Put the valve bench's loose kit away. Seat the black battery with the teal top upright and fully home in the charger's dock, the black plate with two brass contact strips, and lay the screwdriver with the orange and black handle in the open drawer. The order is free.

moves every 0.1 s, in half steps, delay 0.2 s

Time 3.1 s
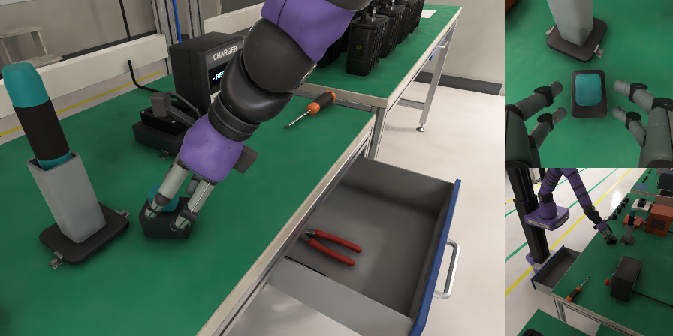C536 R468577339442581507512500599060t518461646i518538646m482538646r482462646e541464292

hold
R500500500
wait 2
Rt500505500i500495500m500495500r500505500
hold
Rt500505500i500495500m500495500r500505500
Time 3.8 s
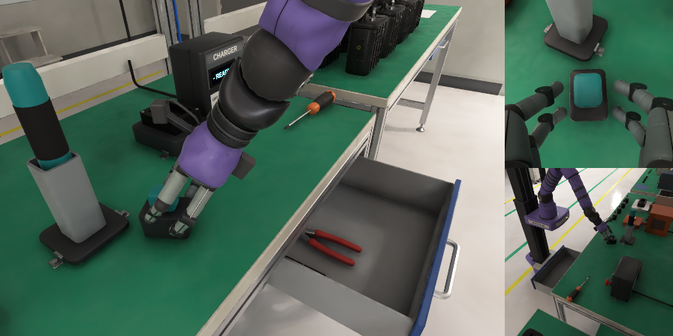C536 R468579339442581507512500599058t518463646i518537647m482537647r482463647e540465294

Rt500505500i500495500m500495500r500505500
Rt500505500i500495500m500495500r500505500
Rt500505500i500495500m500499500r500501500
Rt500505500i500495500m500501500r500499500
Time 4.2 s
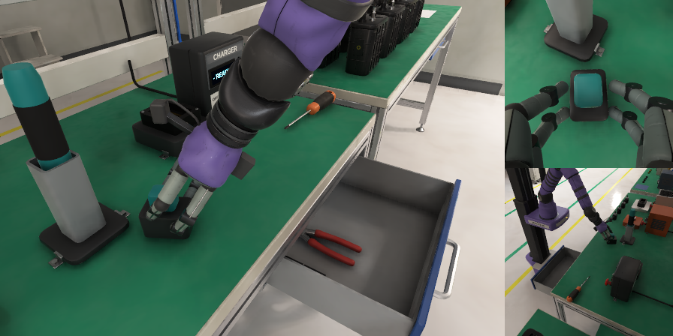C536 R468579339442581507512500599046t518469646i518531647m482532647r482468647e540465294

Rt500505500i500495500
Rt500504500i500495500
Rt500504500i500495500r500501500
Rt500504500i500495500
